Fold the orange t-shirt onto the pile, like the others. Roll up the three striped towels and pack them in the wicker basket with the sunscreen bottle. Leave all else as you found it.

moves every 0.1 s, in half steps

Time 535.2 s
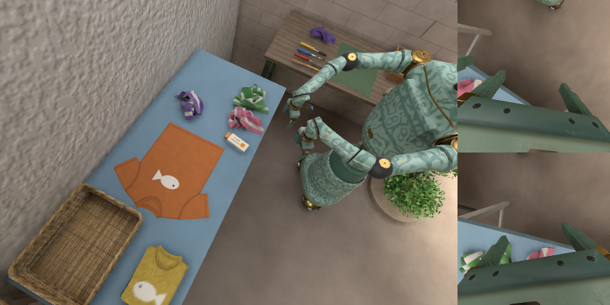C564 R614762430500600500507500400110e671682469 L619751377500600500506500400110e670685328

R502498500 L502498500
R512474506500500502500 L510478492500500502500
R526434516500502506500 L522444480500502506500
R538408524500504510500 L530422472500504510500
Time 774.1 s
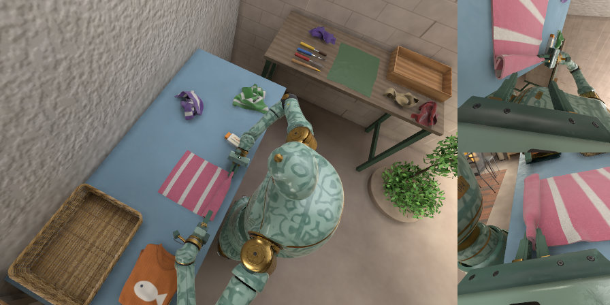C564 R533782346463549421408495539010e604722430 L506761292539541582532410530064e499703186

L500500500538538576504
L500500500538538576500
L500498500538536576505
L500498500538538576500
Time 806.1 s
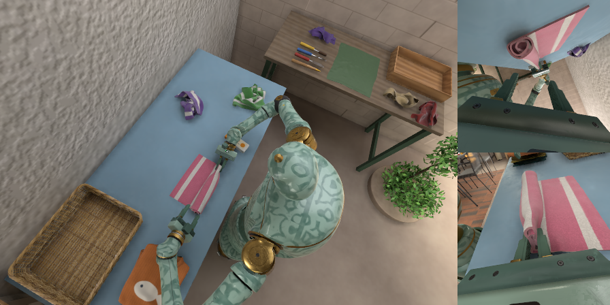C564 R516782355463550422408494540014e595724429 L488761297539541582445438556062e490704193

L502500500538538576503
L500500500536538576500
L500500500536538576504
L502498500538536576500
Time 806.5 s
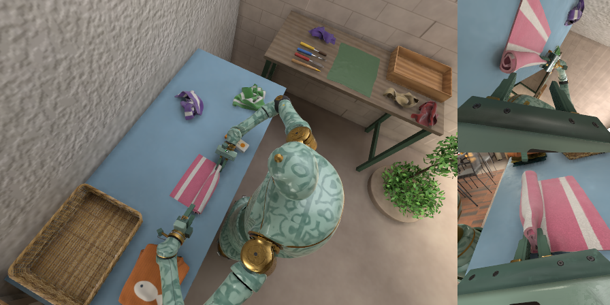C564 R516782355463550422408494540014e595724429 L488761297539541582508409542069e491706193

L502498500538538576503
L500498500536538576500
L500500500538538576504e500502500
L500500500538538576500
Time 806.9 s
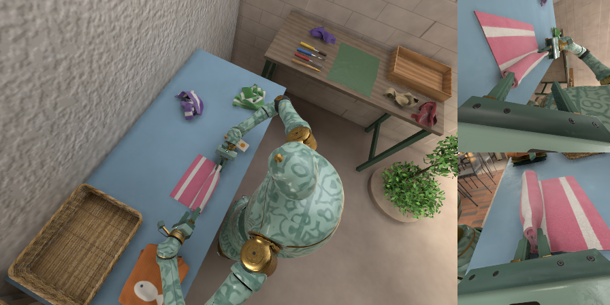C564 R516782355463550422408494540014e595724429 L488761297539541582560421511076e492707192

L500498500538536576503
L502500500538536576500
L502508502530532566500
L506520508514522544500
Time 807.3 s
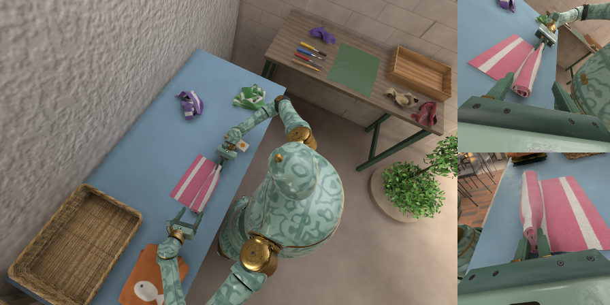C564 R516782355463550422408494540014e595724429 L488762297539541582592474469079e493709192

L510530514506516530500
L512534514504514526500
L510532514502512526500
L510532514502512528500
